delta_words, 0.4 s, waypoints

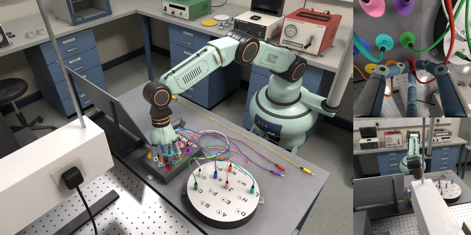R -63 693 608, 7 97 -25, 19 -26 -95, 16, tips 0 -15 147, 14 8 147, -15 8 147. Base. Camera 766, -3 63 78, 100 4 0

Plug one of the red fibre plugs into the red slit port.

R right 0 close 16t500507500i495497500m506497500 B500500500
